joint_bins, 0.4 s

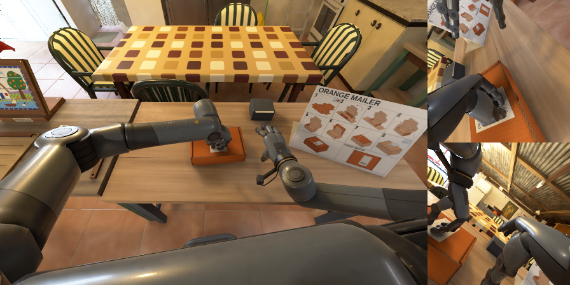R joints -6 86 -51 135 -46 -58 117, 440 -245 171, 56 -3 -83, 83 -4 56, 96, tips 16 -13 122, 29 106 124, 6 107 125, -18 107 121. L joints 66 28 -80 94 64 -60 -2, 510 -79 92, 6 31 -95, -14 94 30, 8, tips 17 -34 124, 24 -58 124, 6 -60 124, -14 -60 121. Torso joints 726. Base. Head -8 54. Camera 122 -11 670, 58 -8 -81, -14 -99 0

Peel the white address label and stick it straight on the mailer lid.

128 129 128 128 128 128 128 254 128 128 128 128 128 128 128 128 128 128 128 128 130 133 133 136 133 124 128 43 128 133 128 129 123 128 128 125 128 128 123 128 128 128 128 128 128 128
